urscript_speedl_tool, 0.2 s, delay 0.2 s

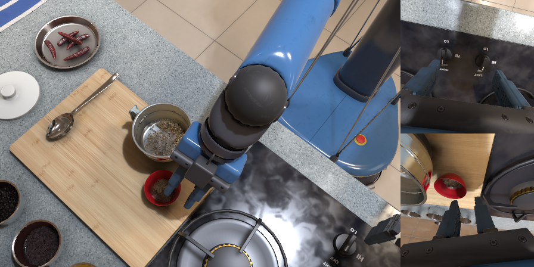R -15 589 152, -42 84 -33, 84 22 -50, 28. L 316 566 48, 0 100 0, 76 0 -65, 94. Camera 1580, 2 92 40, 100 -3 0

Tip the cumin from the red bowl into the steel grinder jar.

speedl(in_tool([0.036, 0.002, 0.068, 0.00, 0.00, 0.00]), a=5) # right
rq_move(180) # right
speedl(in_tool([0.000, 0.000, 0.000, 0.00, 0.00, 0.00]), a=5) # left
rq_move(0) # left
